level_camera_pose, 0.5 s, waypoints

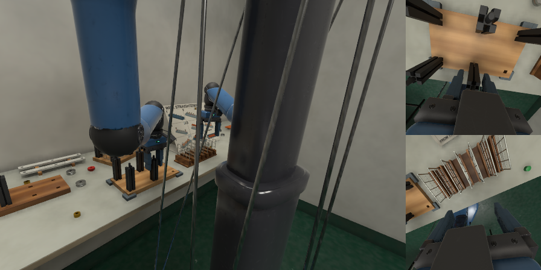R 49 275 899, 0 100 0, 82 0 57, 94. L -178 352 683, -1 100 0, 65 0 76, 45. Base. Camera 439, 2 30 95, 100 -7 0
R512569475500600500582500557094 L456588421499600500565500576045 B500500500

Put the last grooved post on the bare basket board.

L446570416499600500564500577045
